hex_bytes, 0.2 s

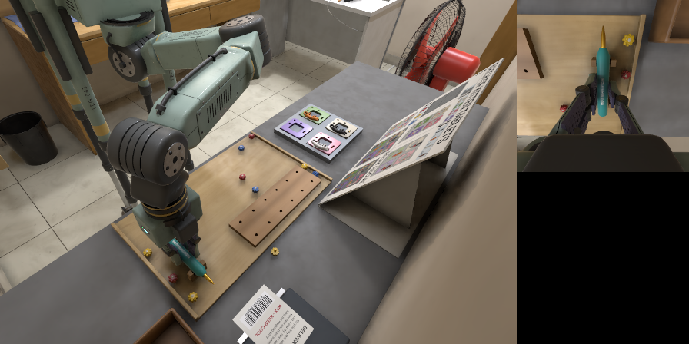R -122 477 251, 0 100 0, -66 0 -75, 18. Base. Camera 520, 2 72 69, 100 -3 0

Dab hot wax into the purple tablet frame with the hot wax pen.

7FF8007AA800800800ECD800800800
